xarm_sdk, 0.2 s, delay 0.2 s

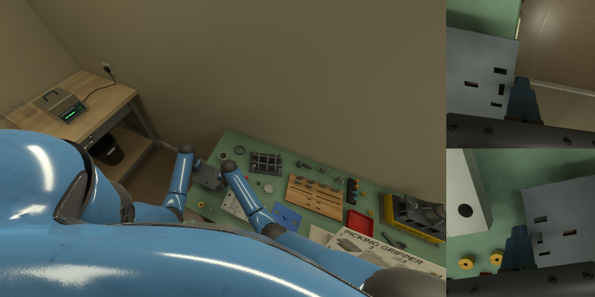R 395 81 33, 0 3 -100, 16 99 3, 0. L 428 283 34, 0 -3 -100, 16 99 -3, 0. Base. Camera 97 19 902, 51 14 -85, 27 -96 0
right.set_servo_cartesian([395.5, 80.8, 32.9, 178.2, 0.0, 170.9])
right.set_gripper_position(0)
left.set_servo_cartesian([427.7, 282.7, 33.6, -178.1, 0.0, 170.7])
left.set_gripper_position(0)
base.move(0.0, 0.0, 0.0)

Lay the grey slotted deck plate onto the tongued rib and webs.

right.set_servo_cartesian([396.9, 89.4, 35.5, 178.1, 0.0, 170.9])
left.set_servo_cartesian([426.2, 274.8, 35.8, -178.1, 0.1, 170.7])
base.move(0.0, 0.2, 0.0)
